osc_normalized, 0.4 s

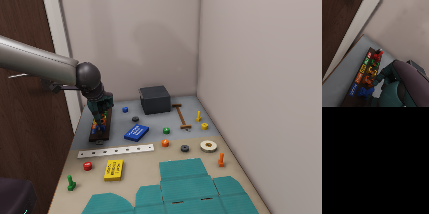R 252 414 63, 0 6 -100, -24 97 6, 11, tips 15 28 124, 15 66 126, 6 42 73, -10 41 65, -22 40 58. Base. Camera 605 -289 483, -16 88 -45, 99 17 -3

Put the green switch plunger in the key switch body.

[-0.002, 0.001, 0.127, 0.000, 0.000, 0.000, 0.77, 0.000, 0.000, 0.000, 0.000, 0.000, 0.000, 0.000, 0.000, 0.000, 0.000, -0.007, 0.004, 0.005, -0.001, 0.006, 0.000, 0.000, 0.000]
